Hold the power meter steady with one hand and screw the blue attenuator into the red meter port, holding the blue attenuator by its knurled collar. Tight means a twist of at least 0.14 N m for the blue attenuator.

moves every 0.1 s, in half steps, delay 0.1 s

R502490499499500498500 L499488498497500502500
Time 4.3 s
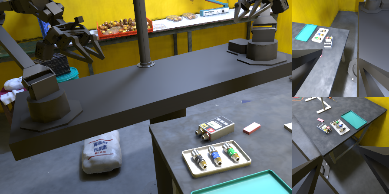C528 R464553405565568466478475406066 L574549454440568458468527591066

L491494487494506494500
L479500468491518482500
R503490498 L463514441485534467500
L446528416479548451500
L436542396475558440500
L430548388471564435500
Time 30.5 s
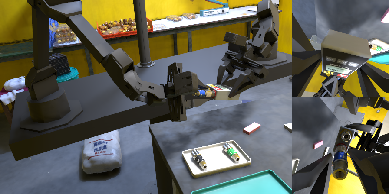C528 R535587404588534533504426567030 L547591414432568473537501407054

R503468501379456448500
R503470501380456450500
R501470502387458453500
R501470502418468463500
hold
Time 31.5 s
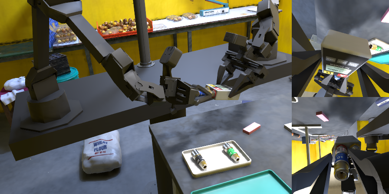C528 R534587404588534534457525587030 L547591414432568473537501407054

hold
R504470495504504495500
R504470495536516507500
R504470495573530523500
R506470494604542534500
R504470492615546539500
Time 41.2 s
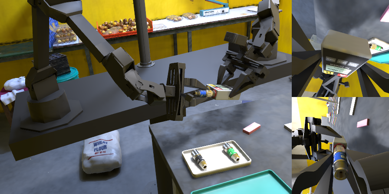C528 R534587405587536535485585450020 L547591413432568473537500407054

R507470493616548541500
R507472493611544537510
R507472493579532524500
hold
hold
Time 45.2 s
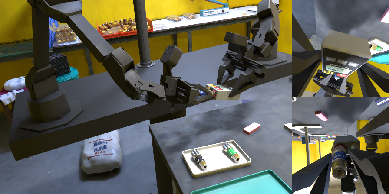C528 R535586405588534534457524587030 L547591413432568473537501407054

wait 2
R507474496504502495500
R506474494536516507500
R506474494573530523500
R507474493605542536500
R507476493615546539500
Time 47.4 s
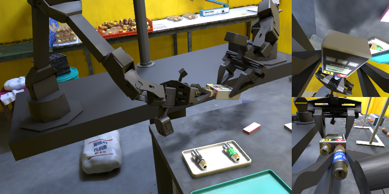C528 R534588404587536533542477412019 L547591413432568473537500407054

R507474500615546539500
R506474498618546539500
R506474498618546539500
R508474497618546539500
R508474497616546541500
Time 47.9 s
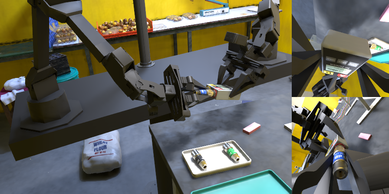C528 R534587405587536534509556418019 L547591413432568473537500407054

R508474497616546541500
R508474494616546541500
R508474494616546541500
R508474494609544538511
R508474494577532526500
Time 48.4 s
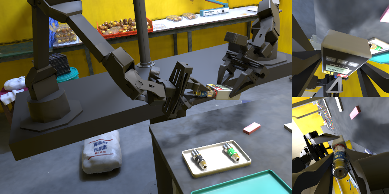C528 R534587405587535535465594494019 L547591413432568473537500407054

R508476494540518509500
R507476496512506499500
R508476497496500493500
R506478498461486481500
R506480498422472466500
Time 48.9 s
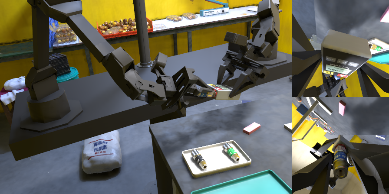C528 R535586405588534534454580539030 L547591413432568473537501407054

R505480497394460456500
R503482498384456452500
R503482498381456452500
R505480497380454450500
R505480497380456450500
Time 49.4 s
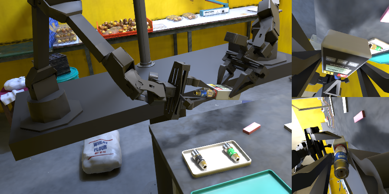C528 R534587405587535534476592468030 L547591413432568473537501407054

R507480496380454450500
R506480494379456448500
R507480493380456450500
R507480493380456450500
R507480493380456450500
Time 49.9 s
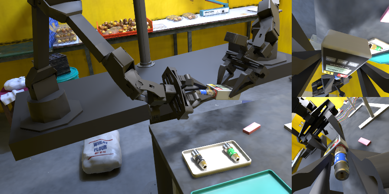C528 R534587405587535534518541411030 L547591413432568473537501407054

R507478493380456450500
R507478493380456450500
R507478493380456450500
R508476494380456450500
R508476494380456450500
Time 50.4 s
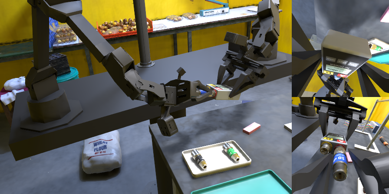C528 R535587404588535533547452426030 L547591413432568473537501407054

R508476494380456450500
R508474494380456450500
R508474497382456449500
R508472497381456447500
R508472497382456449500
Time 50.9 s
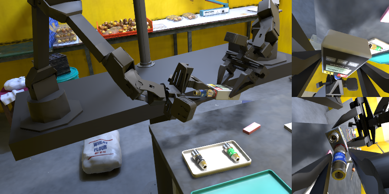C528 R535587404588535532534406508030 L547591413432568473537501407054

R507474500380454450500
R506476501380454450500
R506474501379454448500
R506474501379454448500
R506476501382454449500
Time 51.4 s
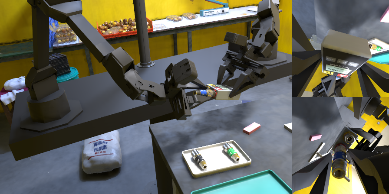C528 R535586404588534532486453587030 L547591413432568473537501407054

R506476501389458452500
R506476501421470464500
R504478499457484478500
hold
R504478499496498493500
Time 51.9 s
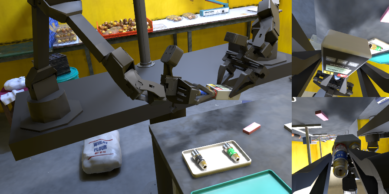C528 R535586404588533533459522588030 L547591413432568473537501407054

hold
R504480499497498495500
R503480501
hold
R503480501497498495500
R503480501497498495469
hold
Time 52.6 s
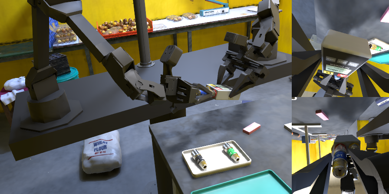C528 R535586405588533534457525587030 L547591413432568473537501407054

hold
hold
R504480499518508502500
R506480498554520517500
R505480497589534532500
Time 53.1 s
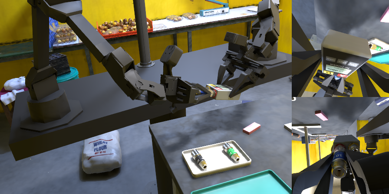C528 R535586405588534534458521588019 L547591413432568473537501407054

R505480497608542539500
R507480496611544541500
R507480496610544539500
R507480496611546541500
R507482496610546539500
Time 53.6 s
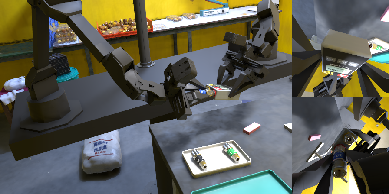C528 R535586404588534534488448584019 L547591414432568473536500407054

R507482496611546541500
R505482497611546541500
R505482497611546541500
R505482497610544539500
R503482498610544539500
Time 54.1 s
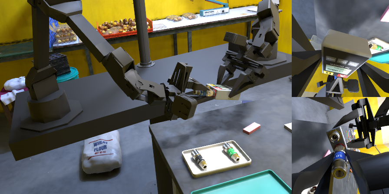C528 R535587404588535532532406514019 L547591414432568473536500407054

R504482499611544541500
R504482499611544541500
R504482499610544539500
R506480501610544539500
R506480501610544539500
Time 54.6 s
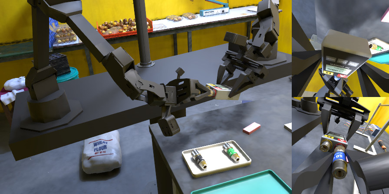C528 R534587404587536533548452426019 L547591414432568473537501407054

R506478501608544539500
R506478501603540535500
R504478499593536532500
R504478499581532528500
R504478499561524519500
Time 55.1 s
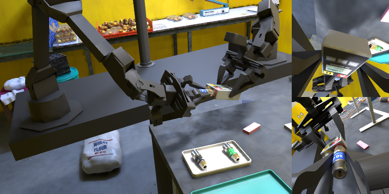C528 R534587405587536534523531408019 L547591413432568473537500407054

R506478498535514510500
hold
R505478497
R505478497502502496500
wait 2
R505478497526512507500
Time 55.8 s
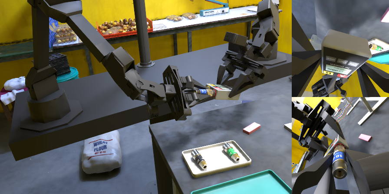C528 R534587405587536535513551415019 L547591414432568473537501407054

R506478498550522514500
R506476498570530523500
R506476498572530524500
R503478498554522517500
R503478498
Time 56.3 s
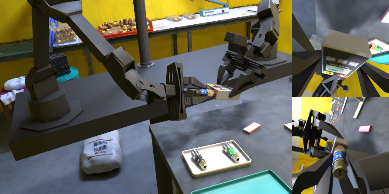C528 R534587405587536534495575434020 L547591413432568473537501407054

hold
hold
R505478497506504498513
hold
hold
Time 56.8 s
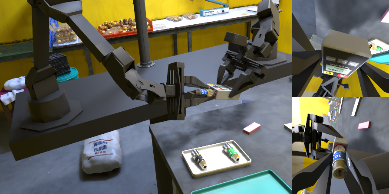C528 R534587405587536535488582445032 L547591413432568473537501407054

hold
R497478499495498496500
R487478502489492498500
R474474501486490497524
R467464493487492494500
R463456484
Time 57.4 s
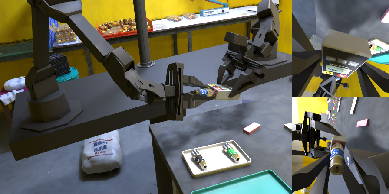C528 R533588406585538536488581443038 L547591414432568473537501407054

R458452480
R451452477496498493500
R445450474494498492500
R442450474 L497482495497498499500
R443452476493498493500 L502504499504492492500
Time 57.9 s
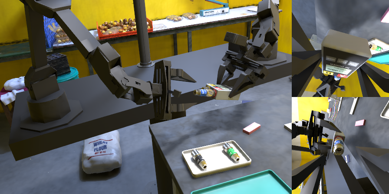C528 R524584403585538537491579440056 L547591414432568473537501407054

R438450479 L509524506511486483500
R423446479493496493500 L515544512517478474500
R415444477493496493500 L519556518517476467500
R415446477 L523562521513474465500
R427454481492498496500 L521562517507478467500
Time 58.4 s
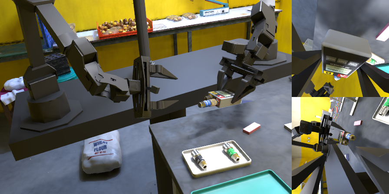C528 R511578398585538538493578438056 L549599416444579474549506413054

R445462489492498496500 L514560510501484476500
R463470496 L507550503497492485500
R480476499 L501536497
L498522494
L498512494
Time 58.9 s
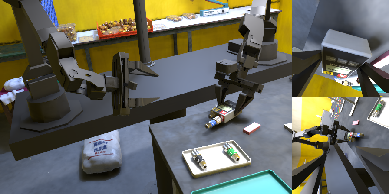C528 R500574395585538537494576435056 L553612419461588473558501419054

L496506493
L496502493
L497502495
hold
hold
